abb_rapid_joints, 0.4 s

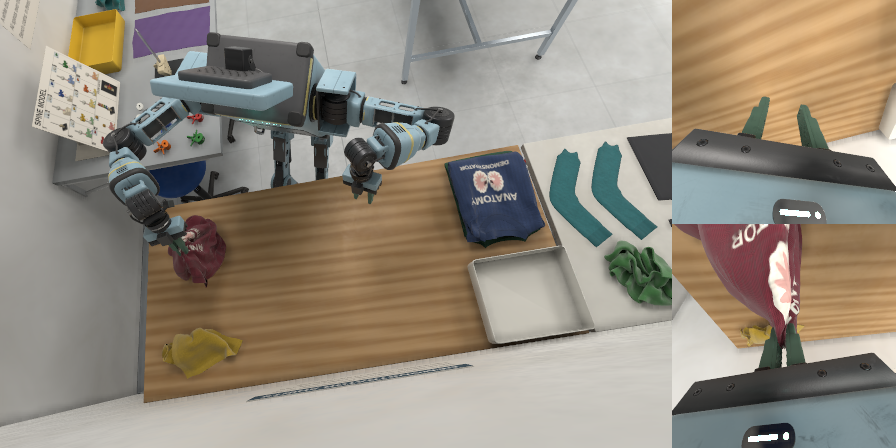R joints 124 32 -78 84 84 -82 22, 644 -142 238, 38 21 -90, -51 86 -1, 8. L joints 138 88 -82 134 100 -105 33, 349 398 233, 19 7 -98, 21 97 11, 40. Torso joints 394. Base. Camera 781 495 1270, -30 -15 -94, -22 97 -9
T_ROB_R: MoveAbsJ [123.8,31.9,-78.2,83.5,83.6,-81.6,21.6], vmax, fine, tool0;
T_ROB_R: g_MoveTo 7.7;
T_ROB_L: MoveAbsJ [138.3,87.9,-81.9,133.9,100.0,-105.3,33.4], vmax, fine, tool0;
T_ROB_L: g_MoveTo 39.8;
Set_torso [393.8];
Set_base [0.0,0.0,0.0];

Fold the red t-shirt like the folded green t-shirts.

T_ROB_R: MoveAbsJ [128.3,34.1,-71.9,89.1,85.1,-78.7,21.4], vmax, fine, tool0;
T_ROB_R: g_MoveTo 5.1;
Set_base [0.0,0.1,0.0];
